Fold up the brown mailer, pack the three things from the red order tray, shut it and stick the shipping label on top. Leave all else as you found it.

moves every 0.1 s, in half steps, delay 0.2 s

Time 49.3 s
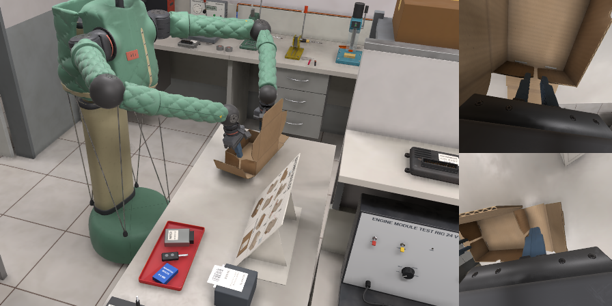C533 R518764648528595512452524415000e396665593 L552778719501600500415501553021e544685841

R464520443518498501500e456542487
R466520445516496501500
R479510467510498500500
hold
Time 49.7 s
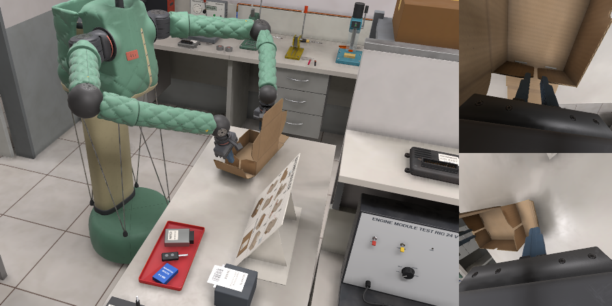C533 R509765637527592528454538420000e380671587 L552778719501600500415501553021e544685841

hold
hold
hold
hold
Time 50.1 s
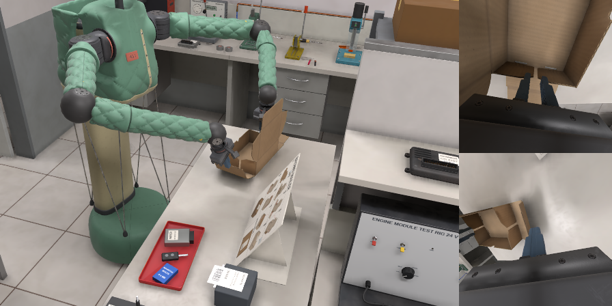C533 R507766632526591533454541421000e376674586 L552778719501600500415501553021e544686841

hold
R500496504
hold
hold
R500498502
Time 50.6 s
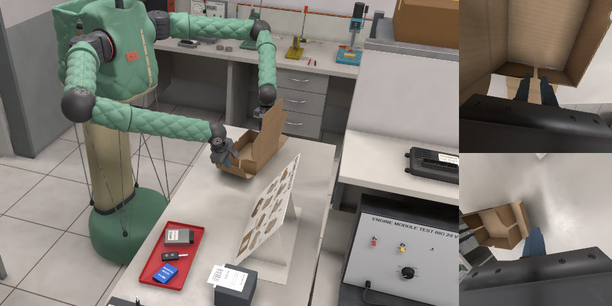C533 R507766632526591532454541421000e376674586 L551778719501600500415501553021e544686841

hold
R502514508 L496520506502500502505
R507542516
R511564522 L494518506
R513570526e546540512 L496518506500500500500
R513556528500500500510e550528514
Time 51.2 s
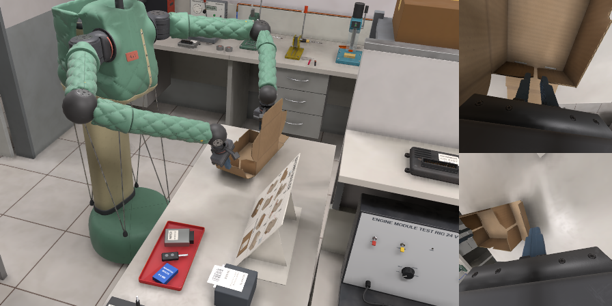C533 R508770634526591532454541421000e378676587 L551778719500600500415500553021e544686840

R517524533500498502507e550512514
R519506537500498504509e548510514
R521496539500498506500
R519484535494500504518
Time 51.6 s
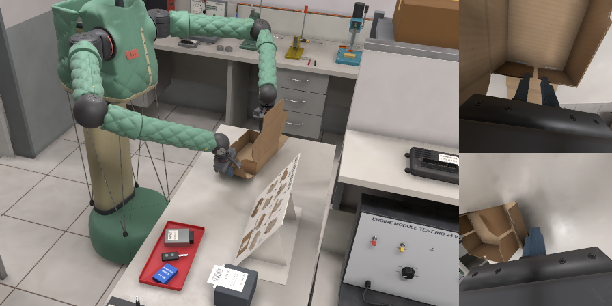C533 R511782639525591533455541421001e385680589 L552778719501600500415501553023e544685840

R517466531486504498500
R517452533478506493522 L494520506
R519452537472506493500
R523464543472508489526
